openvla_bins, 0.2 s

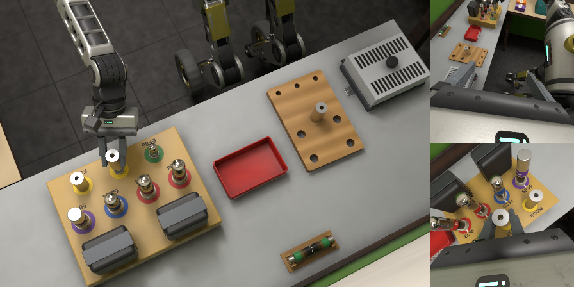R -223 37 1093, -3 87 49, -100 -2 -3, 28. L 366 -499 1086, -70 60 38, -50 -80 35, 110. Base. Camera 1989, 4 -33 -94

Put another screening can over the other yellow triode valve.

127 133 144 128 128 128 0 128 128 128 128 128 128 255 128 128 128
